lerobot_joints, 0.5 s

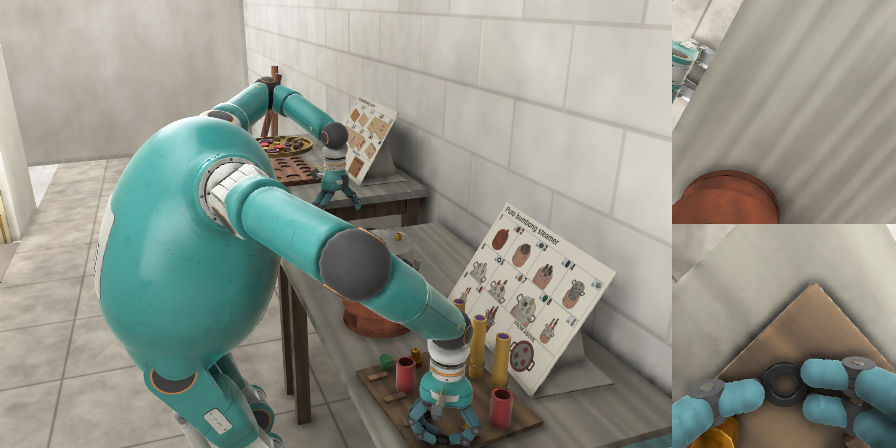R joints 47 94 -69 110 79 -50 -110, 339 -451 15, -1 0 -100, -81 59 0, 21, tips 0 -20 130, 12 18 131, -12 18 131. L joints 97 84 -84 133 -91 76 101, 363 245 191, 0 2 -100, 87 50 1, 126, tips 0 95 132, 12 -93 134, -12 -93 134. Torso joints 444. Base. Camera -85 -1190 769, 28 89 -37, 95 -30 -2
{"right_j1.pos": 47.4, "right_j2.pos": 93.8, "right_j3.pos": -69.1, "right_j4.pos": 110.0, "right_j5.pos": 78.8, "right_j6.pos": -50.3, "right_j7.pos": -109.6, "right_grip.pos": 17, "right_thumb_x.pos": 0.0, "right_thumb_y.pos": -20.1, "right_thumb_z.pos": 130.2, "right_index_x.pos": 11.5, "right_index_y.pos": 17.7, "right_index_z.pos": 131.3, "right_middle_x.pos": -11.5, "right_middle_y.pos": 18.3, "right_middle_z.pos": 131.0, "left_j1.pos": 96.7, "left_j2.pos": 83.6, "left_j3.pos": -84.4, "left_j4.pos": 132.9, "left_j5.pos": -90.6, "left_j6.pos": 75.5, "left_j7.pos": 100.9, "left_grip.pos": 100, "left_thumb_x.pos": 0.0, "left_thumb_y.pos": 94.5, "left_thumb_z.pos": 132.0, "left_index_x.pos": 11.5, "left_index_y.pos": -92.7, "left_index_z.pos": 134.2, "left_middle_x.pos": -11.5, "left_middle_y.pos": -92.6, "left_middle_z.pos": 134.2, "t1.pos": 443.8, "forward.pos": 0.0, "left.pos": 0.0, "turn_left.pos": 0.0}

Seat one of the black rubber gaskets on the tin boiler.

{"right_j1.pos": 47.4, "right_j2.pos": 93.8, "right_j3.pos": -69.1, "right_j4.pos": 110.0, "right_j5.pos": 78.8, "right_j6.pos": -50.3, "right_j7.pos": -109.6, "right_grip.pos": 14, "right_thumb_x.pos": 0.0, "right_thumb_y.pos": -19.0, "right_thumb_z.pos": 129.3, "right_index_x.pos": 11.5, "right_index_y.pos": 15.2, "right_index_z.pos": 130.2, "right_middle_x.pos": -11.5, "right_middle_y.pos": 15.8, "right_middle_z.pos": 130.1, "left_j1.pos": 96.7, "left_j2.pos": 83.6, "left_j3.pos": -84.4, "left_j4.pos": 132.9, "left_j5.pos": -90.6, "left_j6.pos": 75.5, "left_j7.pos": 100.9, "left_grip.pos": 100, "left_thumb_x.pos": 0.0, "left_thumb_y.pos": 95.2, "left_thumb_z.pos": 131.4, "left_index_x.pos": 11.5, "left_index_y.pos": -93.5, "left_index_z.pos": 134.1, "left_middle_x.pos": -11.5, "left_middle_y.pos": -93.6, "left_middle_z.pos": 134.0, "t1.pos": 443.7, "forward.pos": 0.0, "left.pos": -0.2, "turn_left.pos": 0.0}
